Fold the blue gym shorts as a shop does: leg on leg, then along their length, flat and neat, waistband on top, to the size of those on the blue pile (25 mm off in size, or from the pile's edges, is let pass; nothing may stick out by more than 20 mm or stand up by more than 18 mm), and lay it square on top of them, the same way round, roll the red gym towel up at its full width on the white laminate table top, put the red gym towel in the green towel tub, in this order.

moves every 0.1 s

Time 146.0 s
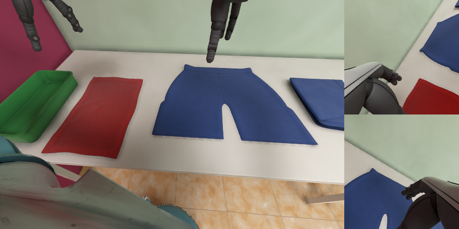C553 R528534328500600500543500590096t515488623i521606624m504606625e578500267 L429536343500600500457500410096t515512623i521394624m504394625e378536286 E526553

hold
E490500
E465499
E432498
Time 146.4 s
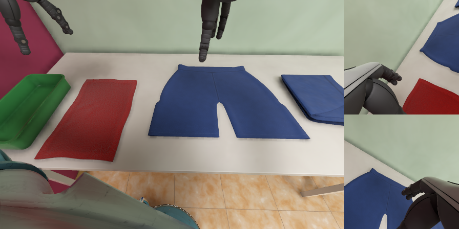C553 R523534329500600500539500592096t515488623i521606624m504606625e576500270 L424536339500600500461500408096t515512623i521394624m504394625e376536281 E523553

E404498
E392498
E398498
E424498
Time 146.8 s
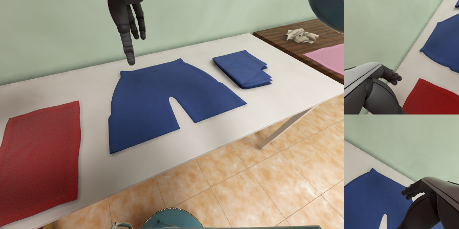C552 R476534328500600500493500600096t515488623i521606624m504606625e550500300 L383536292500600500507500400096t515512623i521394624m504394625e367536217 E496552

hold
hold
hold
hold
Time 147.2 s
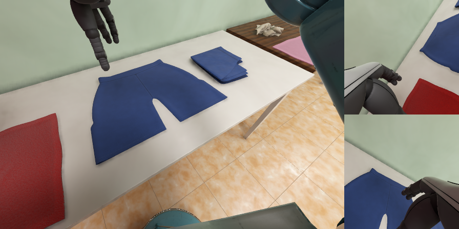C552 R466534325500600500482500598096t515488623i521606624m504606625e543500304 L378536279500600500518500402096t515512623i521394624m504394625e369536203 E490552

hold
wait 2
B500498501
B502493506
B504485514
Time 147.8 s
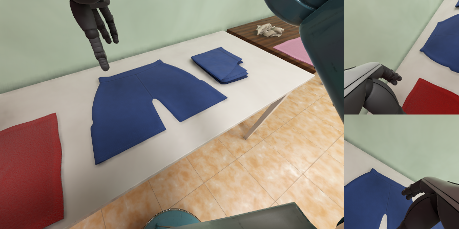C552 R466534325500600500482500598096t515488623i521606624m504606625e543500304 L378536279500600500518500402096t515512623i521394624m504394625e369536204 E490552

B506476523
B508468530
B510460537
B512454543
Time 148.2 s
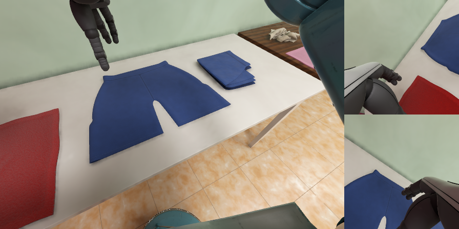C552 R466534325500600500482500598096t515488623i521606624m504606625e542500303 L378536279500600500518500402096t515512623i521394624m504394625e367536205 E490552

B513448548
B515443552
B517439557
B518436560
